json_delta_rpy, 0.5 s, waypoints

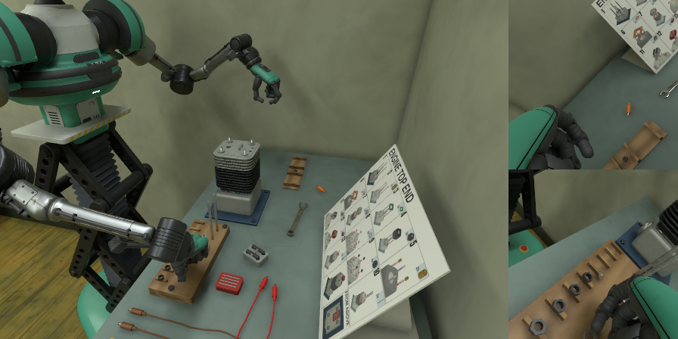R 452 -261 35, 0 0 -100, -27 96 0, 3, tips 18 33 106, 19 59 108, 7 44 67, -10 40 59, -21 40 53. L 503 304 273, 0 0 -100, -98 18 0, 10, tips 18 -29 106, 17 -64 108, 6 -43 74, -10 -40 66, -22 -39 59. Base. Camera 747 -676 582, -25 83 -49, 96 28 -1

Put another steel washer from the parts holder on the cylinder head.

{"right": {"position": {"x": 17.1, "y": 46.3, "z": 90.8}, "rotation": {"roll": 0.2, "pitch": -0.1, "yaw": -14.6}, "grip": 0.01, "thumb": {"thumb_x": 0.0, "thumb_y": 1.5, "thumb_z": -1.0}, "index": {"index_x": 0.3, "index_y": -3.3, "index_z": -1.7}, "middle": {"middle_x": 0.0, "middle_y": -0.1, "middle_z": 1.4}, "ring": {"ring_x": -0.2, "ring_y": 1.2, "ring_z": 0.8}, "little": {"little_x": -0.1, "little_y": 0.2, "little_z": 0.8}}, "left": {"position": {"x": -0.2, "y": -0.1, "z": 0.2}, "thumb": {"thumb_x": 0.0, "thumb_y": 0.6, "thumb_z": 0.0}, "index": {"index_x": -0.2, "index_y": 0.2, "index_z": -0.1}, "middle": {"middle_x": 0.0, "middle_y": -0.1, "middle_z": 0.2}, "ring": {"ring_x": 0.0, "ring_y": 0.0, "ring_z": 0.1}, "little": {"little_x": 0.3, "little_y": 0.0, "little_z": 0.1}}, "base": {"forward": 0.0, "left": -0.1, "turn_left": 0.0}}
